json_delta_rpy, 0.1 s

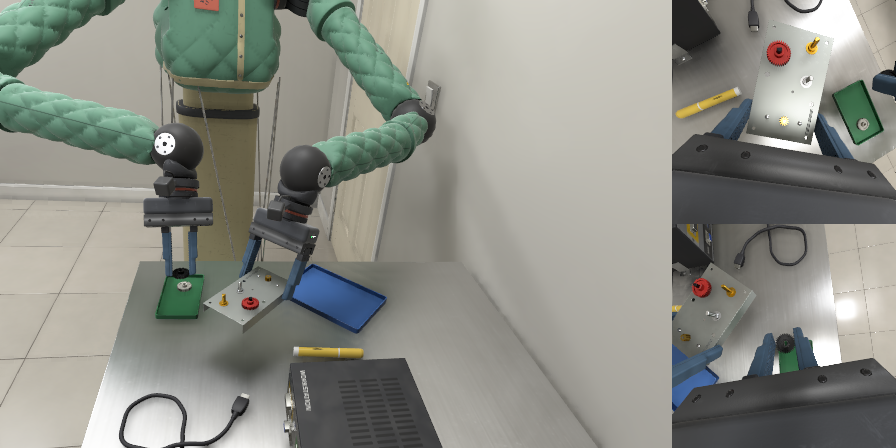R 890 -102 113, 53 2 -85, 3 -100 0, 27. L 923 43 98, 32 -31 -89, -71 -71 0, 84. Camera 1593 -67 594, -84 28 -47, 25 96 12

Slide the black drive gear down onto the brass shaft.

{"right": {"position": {"x": 7.6, "y": 3.6, "z": 6.7}, "rotation": {"roll": 0.0, "pitch": -0.5, "yaw": 5.6}, "grip": 0.12}, "left": {"grip": 0.63}}
